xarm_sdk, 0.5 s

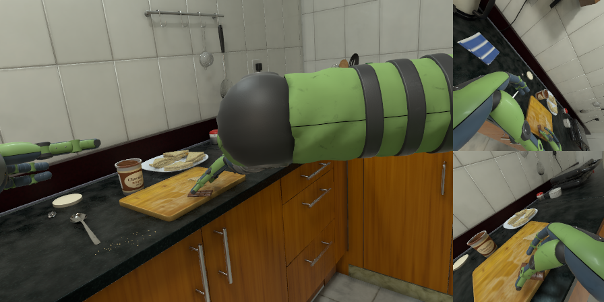R 805 -277 43, 70 43 -57, 53 -85 0, 34, tips 15 5 146, 15 75 144, 6 34 80. L 714 84 234, 21 -96 -19, -90 -26 35, 118, tips 15 27 141, 23 -110 144, 6 -110 144. Camera 181 297 354, 64 -72 -26, -76 -64 -10
right.set_servo_cartesian([804.6, -277.5, 43.3, 179.9, -55.1, 31.9])
right.set_gripper_position(247)
right.move_thumb(15.4, 5.1, 145.8)
right.move_index(15.3, 75.1, 143.6)
right.move_middle(6.2, 33.8, 80.0)
left.set_servo_cartesian([713.9, 83.6, 233.7, 117.9, -66.6, -13.8])
left.set_gripper_position(850)
left.move_thumb(15.1, 27.5, 140.9)
left.move_index(23.2, -110.2, 143.8)
left.move_middle(6.1, -110.3, 143.7)

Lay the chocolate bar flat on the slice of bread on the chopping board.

right.set_servo_cartesian([803.7, -278.9, 32.7, 179.9, -55.1, 32.0])
right.set_gripper_position(238)
right.move_thumb(14.7, 6.3, 145.9)
right.move_index(15.4, 75.3, 143.6)
right.move_middle(6.3, 32.9, 80.6)
left.set_servo_cartesian([713.9, 83.6, 233.9, 118.0, -66.7, -13.9])
